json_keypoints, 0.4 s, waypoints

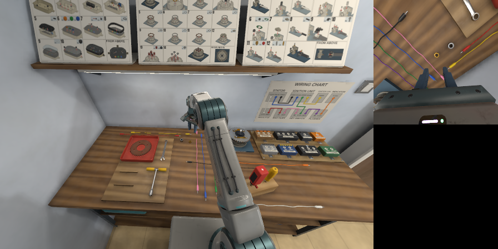R 686 141 121, 0 -1 -100, 60 80 -1, 36. Base. Head 2 41. Camera 8 154 761, 75 3 -66, 4 -100 0
{"arm": {"points": [686.4, 141.8, 241.4, 669.2, 118.7, 121.6, 702.7, 163.0, 121.1]}, "base": [0.0, 0.0, 0.000], "head": [0.040, 0.719]}

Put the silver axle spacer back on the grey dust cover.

{"arm": {"points": [680.7, 217.8, 167.3, 665.6, 193.8, 47.4, 695.2, 240.9, 47.1]}}
